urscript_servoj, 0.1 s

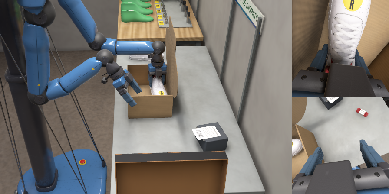R joints -12 -16 137 -16 -89 23, 431 -202 243, 57 -15 -81, -26 -97 0, 94. L joints -9 21 73 0 -94 -72, 556 142 82, 0 0 -100, -99 -17 0, 59. Torso joints 786. Base. Camera 408 -1440 1137, 5 81 -59, 100 -5 1
servoj([-0.2099, -0.2724, 2.3912, -0.2711, -1.5456, 0.4019]) # right
rq_move(0) # right
servoj([-0.1545, 0.3629, 1.2683, -0.0026, -1.6356, -1.2485]) # left
rq_move(96) # left
set_torso([0.786])
set_base([0.000, 0.000, 0.0000])

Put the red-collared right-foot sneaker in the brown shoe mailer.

servoj([-0.1536, 0.3655, 1.1938, -0.0002, -1.5592, -1.2509]) # left
rq_move(130) # left
set_base([0.000, 0.000, 0.0002])
